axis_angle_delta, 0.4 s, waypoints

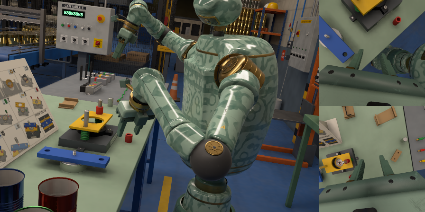R 397 -336 298, 34 -9 -94, -28 -96 -1, 42. L 361 141 121, 14 -48 -87, -93 -36 5, 48. Base. Camera 466 1118 470, -19 -95 -25, -98 16 13

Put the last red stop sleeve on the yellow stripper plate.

right position: -0.1 -0.5 0.5; rotation: -0.94 0.19 -0.28 0.2
left position: -2.3 -14.7 -2.8; rotation: 0.58 0.00 -0.82 18.4
base: 0.0 0.0 0.0
